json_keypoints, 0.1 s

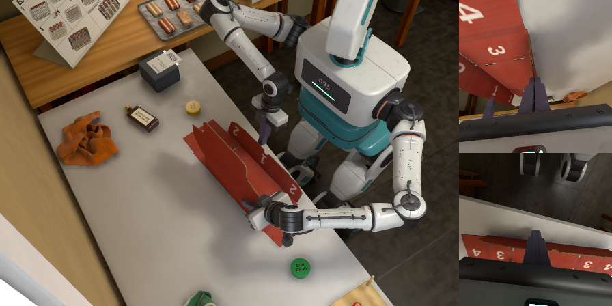R 336 -68 53, 18 1 -98, 2 100 1, 0. L 533 89 76, 0 -72 -70, 100 -2 2, 2. Base. Camera 959 613 1388, -32 -45 -84, -78 62 -3
{"right": {"points": [314.5, -69.5, 170.6, 335.8, -78.4, 52.5, 336.2, -58.4, 52.7]}, "left": {"points": [533.6, 174.5, 159.5, 544.5, 88.3, 76.0, 522.1, 88.7, 75.6]}, "base": [0.0, 0.0, 0.000]}

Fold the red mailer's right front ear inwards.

{"right": {"points": [322.3, -127.7, 160.7, 332.0, -126.7, 40.7, 332.3, -106.8, 42.5]}, "left": {"points": [533.2, 173.9, 155.1, 541.6, 88.8, 70.4, 521.6, 89.3, 70.3]}}
